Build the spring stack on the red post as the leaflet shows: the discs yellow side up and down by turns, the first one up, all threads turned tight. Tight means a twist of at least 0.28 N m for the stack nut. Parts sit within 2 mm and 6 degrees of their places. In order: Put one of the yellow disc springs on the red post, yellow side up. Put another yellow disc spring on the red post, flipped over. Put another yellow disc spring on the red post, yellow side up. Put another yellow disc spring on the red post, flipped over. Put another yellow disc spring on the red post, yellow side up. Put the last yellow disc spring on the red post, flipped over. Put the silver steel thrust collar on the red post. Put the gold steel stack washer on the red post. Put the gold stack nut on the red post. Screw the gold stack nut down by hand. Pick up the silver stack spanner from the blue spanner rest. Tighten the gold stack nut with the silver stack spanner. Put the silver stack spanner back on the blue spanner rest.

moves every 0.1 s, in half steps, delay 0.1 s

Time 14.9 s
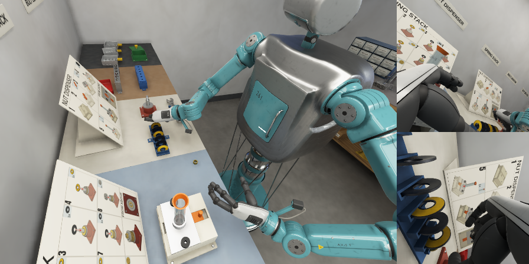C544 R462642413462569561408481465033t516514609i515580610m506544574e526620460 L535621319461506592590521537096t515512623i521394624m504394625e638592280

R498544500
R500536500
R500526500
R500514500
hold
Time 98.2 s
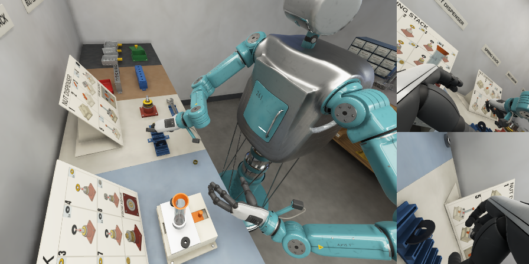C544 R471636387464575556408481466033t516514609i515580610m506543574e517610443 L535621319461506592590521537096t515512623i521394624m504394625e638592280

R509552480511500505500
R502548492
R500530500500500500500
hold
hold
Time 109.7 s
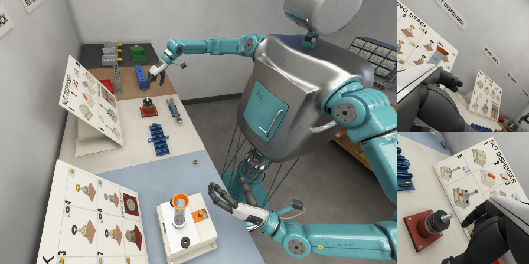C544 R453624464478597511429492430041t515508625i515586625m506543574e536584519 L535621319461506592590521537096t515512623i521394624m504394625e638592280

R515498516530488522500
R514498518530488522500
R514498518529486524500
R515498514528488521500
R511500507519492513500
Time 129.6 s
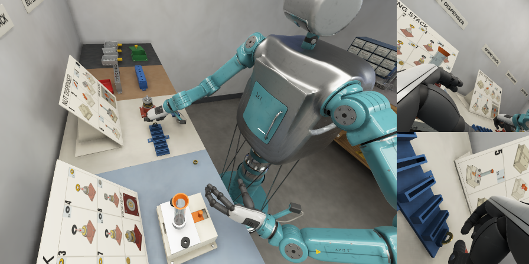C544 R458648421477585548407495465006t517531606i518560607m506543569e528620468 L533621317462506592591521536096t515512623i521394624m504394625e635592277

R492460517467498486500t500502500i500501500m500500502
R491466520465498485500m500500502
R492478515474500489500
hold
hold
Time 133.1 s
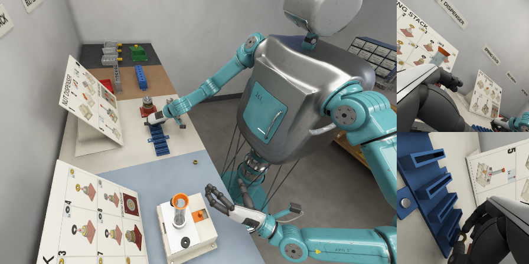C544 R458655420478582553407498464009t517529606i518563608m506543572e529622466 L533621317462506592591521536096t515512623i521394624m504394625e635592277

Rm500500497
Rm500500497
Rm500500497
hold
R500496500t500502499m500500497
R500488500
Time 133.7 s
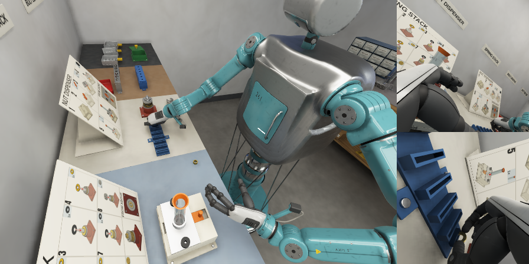C544 R458655420478582553407498464008t518530606i518563608m507543567e529622466 L533621317462506592591521536096t515512623i521394624m504394625e635592277

R500484500
R500480500m500501499
R498466501492500498500
R497452505485500494500
R496450509476500490500
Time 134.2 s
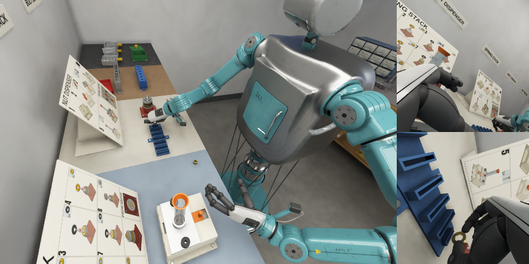C544 R458651420478583551407497465009t518530607i518563608m507544564e528621466 L533621317462506592591521536096t515512623i521394624m504394625e635592277

R492456515468500488500
R491464518465500485500
R488470522465500485500e500488535
R488476522464500487500e502490535
R488478522464500487500
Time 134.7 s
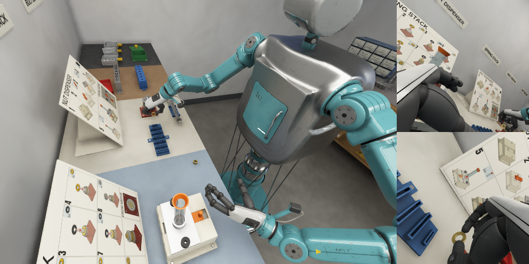C544 R457640423488596527406498465009t518530607i518563608m507544564e527618473 L533621317462506592591521536096t515512623i521394624m504394625e635592277

R489482520464500487500
R488482522464500487500
R488484522465500485500
R488484522465500485500
R488484522464500487500
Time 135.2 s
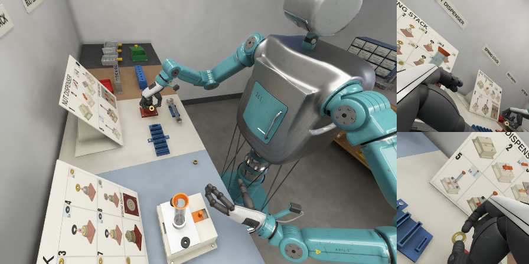C544 R454635427500600495406499465009t518530607i518563608m507544564e528617480 L533621317462506592591521536096t515512623i521394624m504394625e635592277

R488486522466500487500
R488486524466500487500
R488486524464500487500
R487488526464500487500
R486490530465498485500
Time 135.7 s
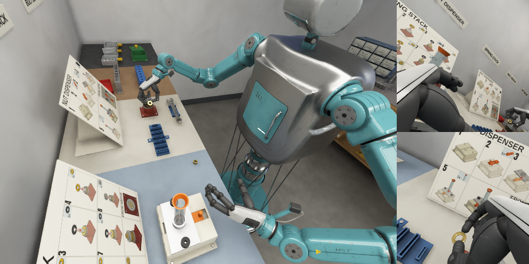C544 R452631432512593464406499466009t518530607i518563608m507544564e529616483 L533621317462506592591521536096t515512623i521394624m504394625e635592277

R486492533465498485500
R483494535464500487500
R481498543466500487500
R479502550468500488500
R478508554472500489500
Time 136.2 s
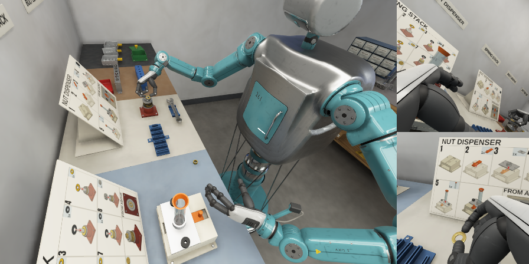C544 R448629440523574438406500465009t518530607i518563608m507544564e527614484 L533621317462506592591521536096t515512623i521394624m504394625e635592277

R482514549478500490500t499503498i500496499
R488514530
R495512511496500499500
R500512502
R500510500
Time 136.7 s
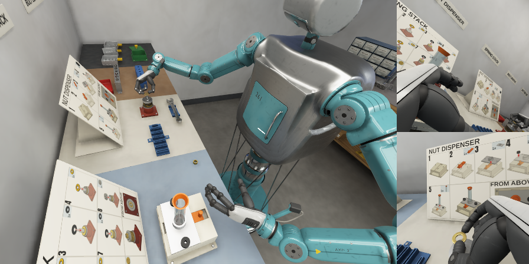C544 R444631449528562426406500465008t517530606i518563608m507544564e523610484 L533621317462506592591521536096t515512623i521394624m504394625e635592277

hold
R500504498
hold
hold
hold
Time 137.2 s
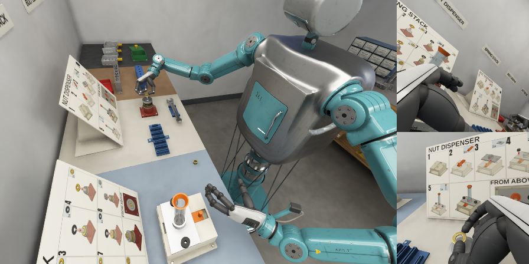C544 R444633449528562426406500465008t517530606i518563608m507544564e523610484 L533621317462506592591521536096t515512623i521394624m504394625e635592277

R502504500497500497500
R502506500493500494500
R500506500493500494500
R500504500
R500506500
R500510500
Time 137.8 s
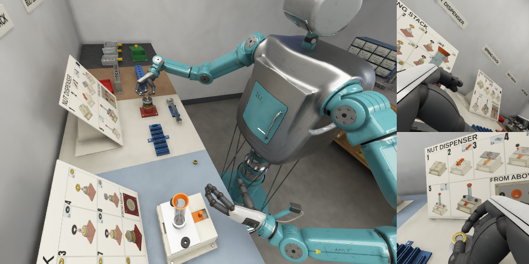C544 R445633449530558424406502465008t517530606i518563608m507544564e522610483 L533621317462506592591521536096t515512623i521394624m504394625e635592277

R500516500
R500518500
R500514500
hold
hold
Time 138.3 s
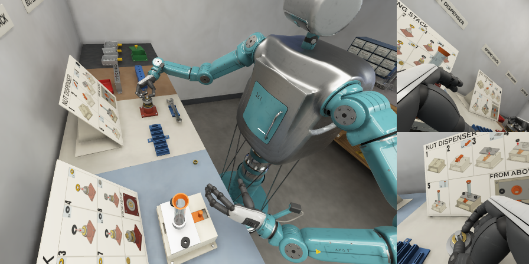C544 R445637449530558424406501465008t517530606i518563608m507544564e522610483 L533621317462506592591521536096t515512623i521394624m504394625e635592277

hold
Rt500501499i500498499
Rt500501500i500500501
Rt500499500i500501500
Rt500498500i500502500
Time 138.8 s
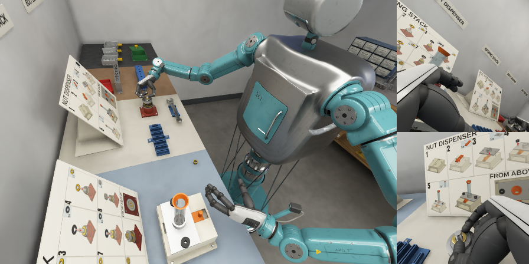C544 R445637449530558424406501465008t517530606i518563608m507544564e522610483 L533621317462506592591521536096t515512623i521394624m504394625e635592277

Rt500497501i500503500
Rt499496501i499504500
Rt499493501i498508500m500499504
Rt499493501m500500506
Rt500494500i499507500m500500506
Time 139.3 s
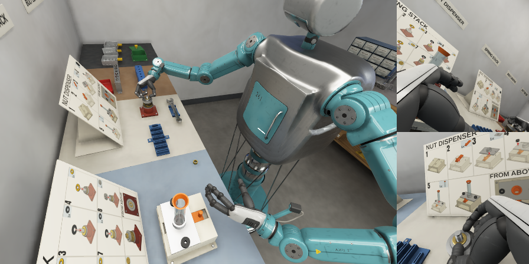C544 R445637449530558424406501465016t517525607i517568607m507544566e522610483 L533621317462506592591521536096t515512623i521394624m504394625e635592277

Rt500497499i500502500m500500506
R500486500t500501499i500499500
R502462500t500503500i500497500
R515454483505498503500m500500501
R537466451513494507500i500499500
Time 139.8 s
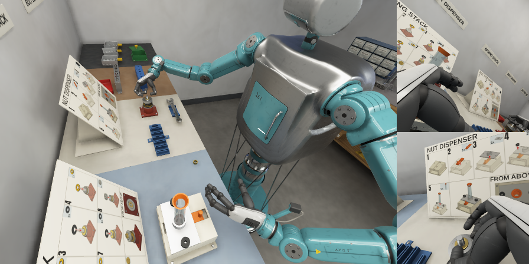C544 R445632449530558424406502465019t517523607i517571608m506543573e523610483 L533621317462506592591521536096t515512623i521394624m504394625e635592277

R556486423519490513500
R567502414523488516500
R570510410523488516500
R570512408523488516500
R570512408523486516500
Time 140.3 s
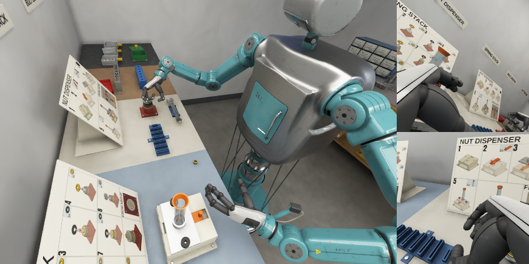C544 R460632429527575440410498457018t517524607i517570608m506543574e534619483 L533621317462506592591521536096t515512623i521394624m504394625e635592277

R570512408523486516500e529524476
R570512408523488514500e522524470
R570512408523488514500
R570514408523488516500
R570514408523486516500
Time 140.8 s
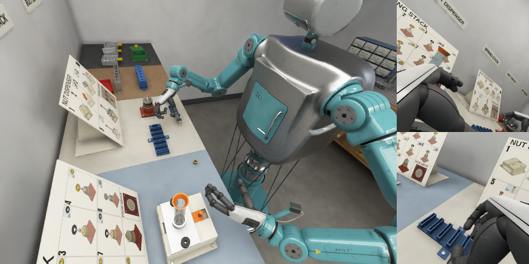C544 R478635407521589460416496446018t517524607i517570608m506543574e541626477 L533621317462506592591521536096t515512623i521394624m504394625e635592277

R570514408523486516500
R570514408523488516500
R570512408523488516500
R572514411525488515500
R570514410525488515500e493500430
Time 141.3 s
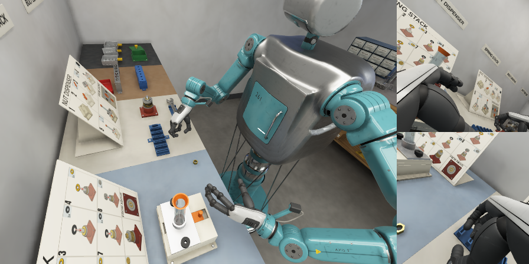C544 R496639384511598482423497436018t517524607i517570608m506543574e542629464 L533621317462506592591521536096t515512623i521394624m504394625e635592277

R570516410523488516500e471488441
R558524424519490513500e458480461
R542542449515492508500e466482479
R524550469507496504500e489494493
R514550487
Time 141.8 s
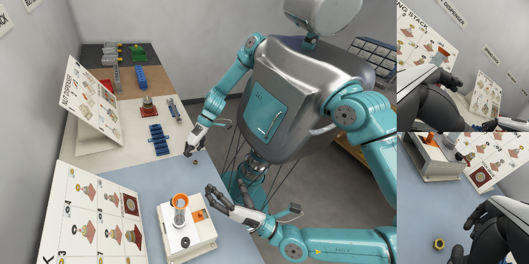C544 R510647366501600500429500430018t517524607i517570608m506543574e535626451 L533621317462506592591521536096t515512623i521394624m504394625e635592277

R505536497500498500500
R500518500
hold
R500500500
hold
R500502500
R500514500
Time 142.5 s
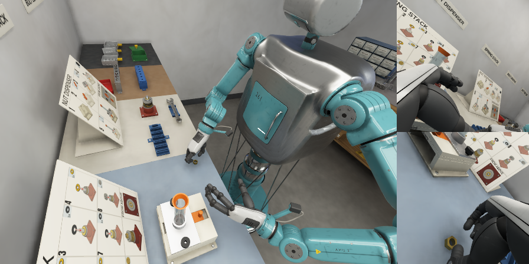C544 R511653365500600500429500429018t517524607i517570608m506543574e537627452 L533621317462506592591521536096t515512623i521394624m504394625e635592277

R502526500
R502530500
R500526500
R500520500
R500514500
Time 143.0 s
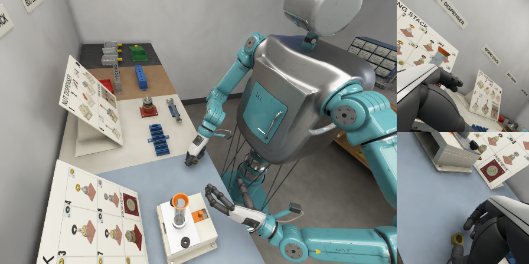C544 R512658365500600500429500429018t517524607i517570608m506543574e538628453 L533621317462506592591521536096t515512623i521394624m504394625e635592277

R500508500
hold
hold
hold
Rt501504499i501495500
hold
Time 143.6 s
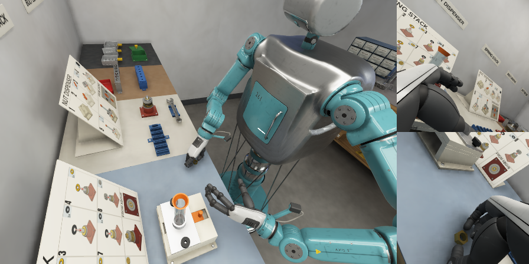C544 R512660365500600500429500429018t517524607i517570608m506543574e539628453 L533621317462506592591521536096t515512623i521394624m504394625e635592277

Rt500503500i500495500
Rt500502500i500495500
Rt500502500i500495500
Rt500502500i500495500
Rt500503500i500495500
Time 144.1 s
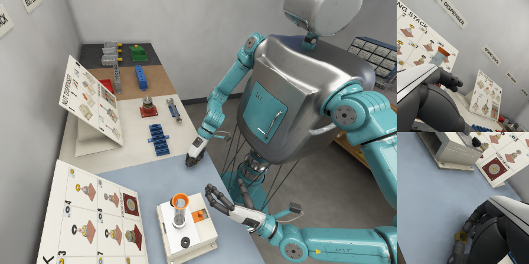C544 R512660365500600500429500429009t517529606i518562608m507543574e539628453 L533621317462506592591521536096t515512623i521394624m504394625e635592277

Rt500499500i500499500
Rt500501499i500498499
Rt501504498i501496497m500500497
Rt501506498
Rt500504498m500500497
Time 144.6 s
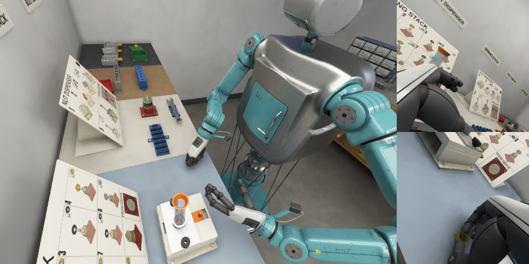C544 R512660365500600500429500429007t518530606i518560608m507543572e539628453 L533621317462506592591521536096t515512623i521394624m504394625e635592277

R500496500t500505498i501493497m500500497
R500490500m500500497
R500472500500498500500m500500497
R500452500500496500500
R497434503500494500500m500500497
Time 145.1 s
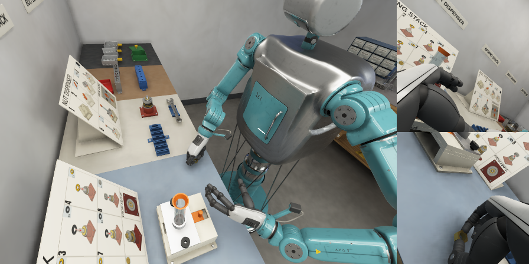C544 R512656365500600500430500429006t518531606i518561608m507544568e538628453 L533621317462506592591521536096t515512623i521394624m504394625e635592277

R494420509500490500500
R479422526500488500500
R458438551500484500500m500501498
R442458574500482500500
R431474586500480500500
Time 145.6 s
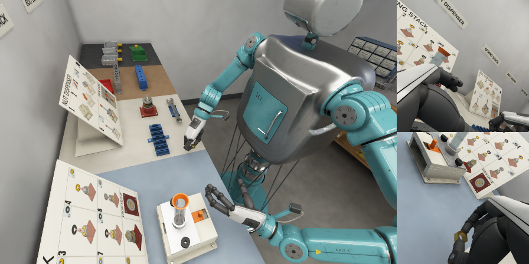C544 R506639372500600500438500421006t518531607i518561608m507544564e530623455 L533621317462506592591521536096t515512623i521394624m504394625e635592277

R428484589502482500500
R426488589500482500500
R428488589500482498500
R428488591500482498500
R428486591500482500500
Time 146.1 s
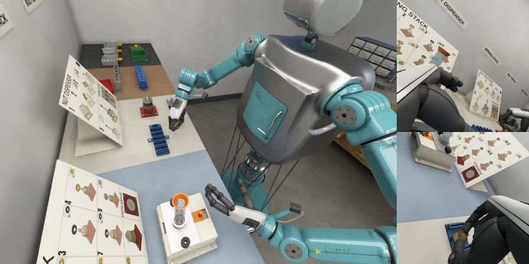C544 R489635393500600500451500413006t518531607i518561608m507545564e524615476 L533621317462506592591521536096t515512623i521394624m504394625e635592277

R428486589500482500500
R428486589500480500500
R428488589502480500500
R428488591502482500500
R428486591500482500500
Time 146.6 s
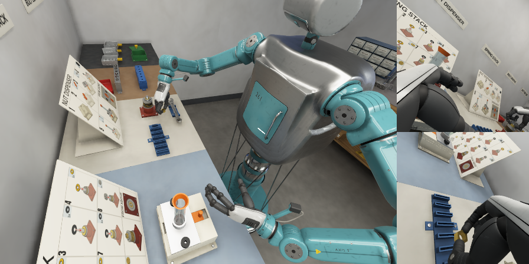C544 R468631419500600500468500405006t518531607i518561608m507545564e521604490 L533621317462506592591521536096t515512623i521394624m504394625e635592277

R428486589500482500500
R429488587502482500500
R434494583502484500500
R443500572501490502500
R455508557501494502500
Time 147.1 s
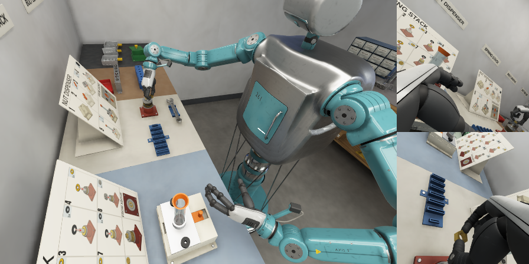C544 R450628441501600500482500402006t518531607i518561608m507545564e516595491 L533621317462506592591521536096t515512623i521394624m504394625e635592277

R467514543502498500500
R477516527
R488514514
R497510503
R500506500
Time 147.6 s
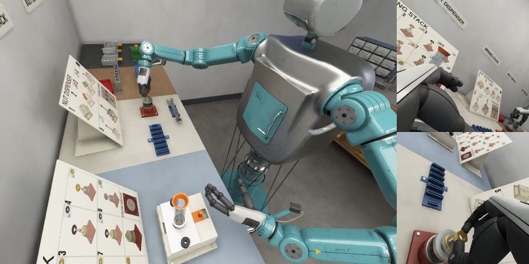C544 R444631449500600500484500401006t518531607i518561608m507545564e512592488 L533621317462506592591521536096t515512623i521394624m504394625e635592277

R500504500
hold
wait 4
R500504500
R500506500
R500508500
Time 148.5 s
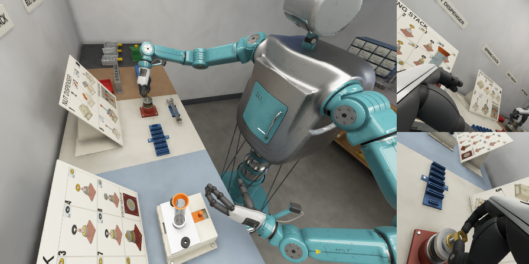C544 R444632449500600501484501401006t518531607i518561608m507545564e512593488 L533621317462506592591521536096t515512623i521394624m504394625e635592277

R500508500
R500508500
R500508500500506500500
R500506502500544500500t499504498m500501499
R499502504500586500500
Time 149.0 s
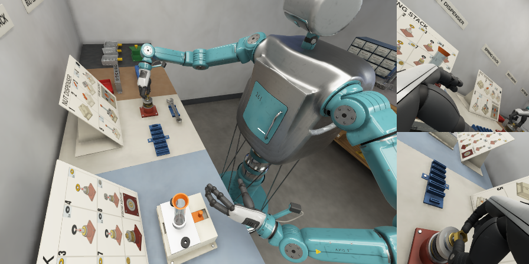C544 R444634449500600500482500402006t518531607i518561608m507545564e513594488 L533621317462506592591521536096t515512623i521394624m504394625e635592277

R501502504500606500500
R501502504500610500500
R501502502500610502500
R503502503500612502500
R504502501498614501500
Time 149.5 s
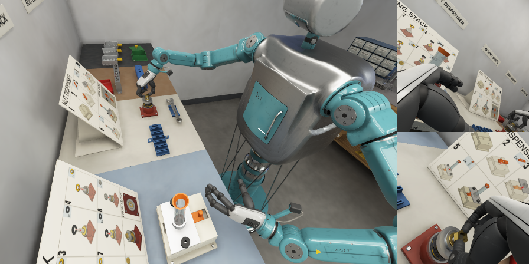C544 R444634450501600501414501449007t518531607i518561608m507546563e524599499 L533621317462506592591521536096t515512623i521394624m504394625e635592277

R504502501498610500500
R502500500500574500500
R500500500500532500500
hold
R500500500500500500500
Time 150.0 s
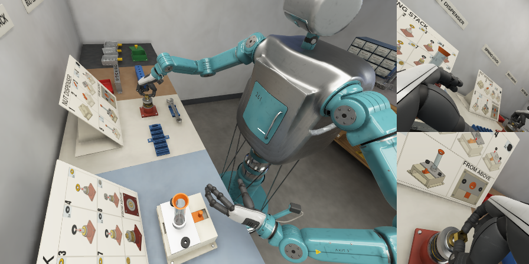C544 R445634450500600500402500520007t517531607i518561608m507546563e523605491 L533621317462506592591521536096t515512623i521394624m504394625e635592277

hold
Rt499503499i501493498
Rt500500505i499502508m500497509
Rt500483516i498520517m498503537
Rt498467517i500538515m497533557
Rt499465511i501536507m500559551
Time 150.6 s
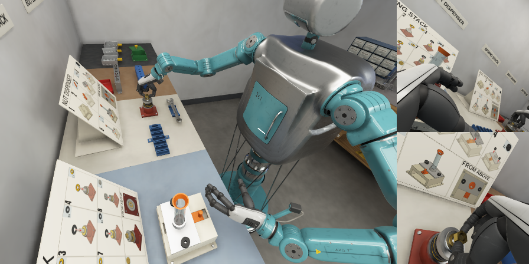C544 R445634450500600500402500520011t517528613i517566618m505541575e523605491 L533621317462506592591521536096t515512623i521394624m504394625e635592277

Rt500476502i502517500m502554528
Rt499487499m499539512
Rt499493498i502503499m499510500
Ri502504499m499511500
hold
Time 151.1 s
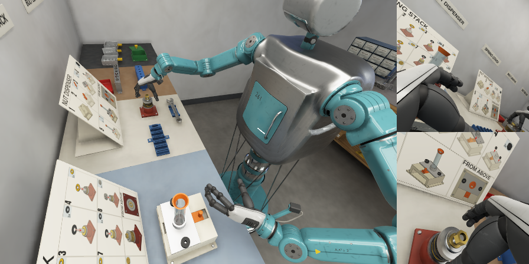C544 R444635450500600500402500520095t516490624i520602625m505598626e523605491 L533621317462506592591521536096t515512623i521394624m504394625e635592277

Rt500499500
Rm500502499
hold
hold
hold
R491490502t500502500i500494501m500497500
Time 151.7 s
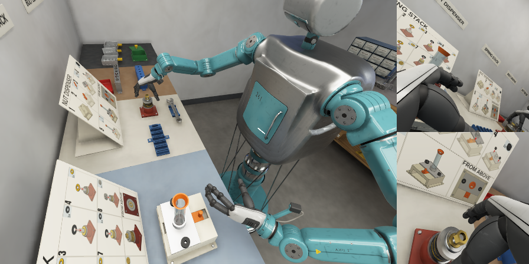C544 R445634450500600500402500520096t515488623i522606624m504606625e523605491 L533621317462506592591521536096t515512623i521394624m504394625e635592277

R483480502t500507501i500488501m500492500
R472480497t500512501i500485501m500487500
R465488491t500515501i500489500m500487500
R463494491t500506500i500495500m500494500
R466498496t500506500i500498500m500495500
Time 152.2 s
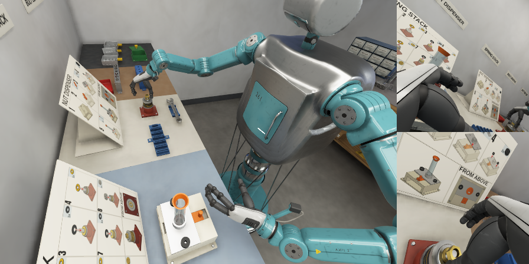C544 R438631449501600500402501520074t516502624i521589625m504593625e519603488 L533621317462506592591521536096t515512623i521394624m504394625e635592277

R471500501t500504500i500497500m500498500
R476500504t499511500i500493500m500496500
R479500509t499519500i499489500m500495500
R482500516t498521500m500494500
R489500520t495498500i500506500m499500500
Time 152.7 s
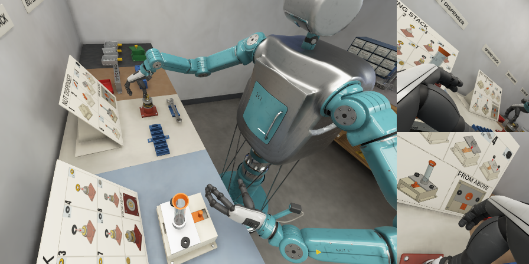C544 R432631449500600500402500520056t518512624i521580625m505587625e515602483 L533621317462506592591521536096t515512623i521394624m504394625e635592277

R497500520t497489500
R504500517t499488500m500503500
R511500515
R518502511t499494500
R522504503t499493499
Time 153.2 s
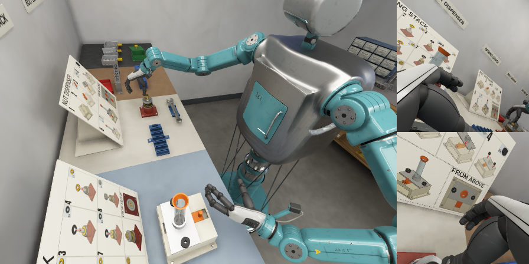C544 R432631454500600500402500520062t516511625i521588625m504588625e516601486 L533621317462506592591521536096t515512623i521394624m504394625e635592277

R522504495t499491499
R520502486t501490499
R514502479t503490500
R506502475
R498500475t507496500
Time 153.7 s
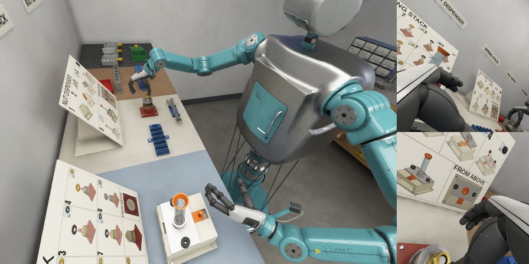C544 R436631453500600500402500519072t510502624i521588625m504588625e518602488 L533621317462506592591521536096t515512623i521394624m504394625e635592277

R489500479
R483500485t508504501
R477500494t506507501
R478500505t502509501
R483500512t499510501
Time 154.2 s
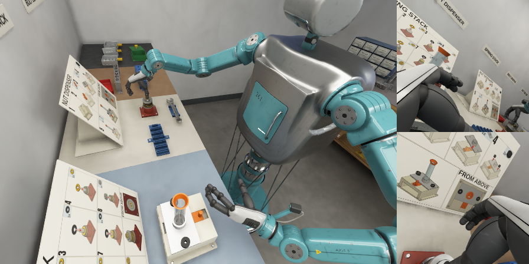C544 R433631449500600500402500519076t520497624i521588625m504588625e516602484 L533621317462506592591521536096t515512623i521394624m504394625e635592277

R489500518t497510500
R495500521t495507500
R503500521t493504500
R512502519t492500500
R518502511t494499500
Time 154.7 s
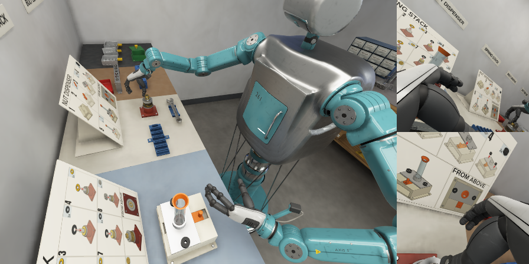C544 R431631453500600500402500520063t517510624i521588625m504588625e516601485 L533621317462506592591521536096t515512623i521394624m504394625e635592277

R520502503t496497500
R520502495t498494500
R517502488t499492500
R511502482t502491500
R506502477t504491500
